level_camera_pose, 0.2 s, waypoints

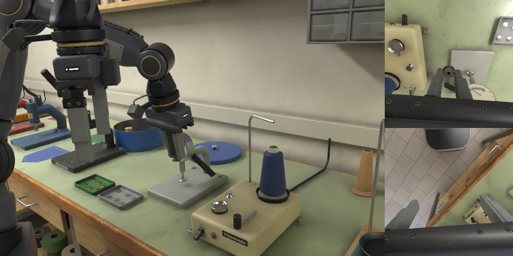R -150 146 457, 0 100 0, -6 0 100, 110. L -54 283 738, 12 98 13, -72 -1 70, 20. Camera 1307, -2 29 96, 100 5 0
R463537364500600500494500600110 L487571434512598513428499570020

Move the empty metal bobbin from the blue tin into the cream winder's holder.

L496571424512599512430500572000
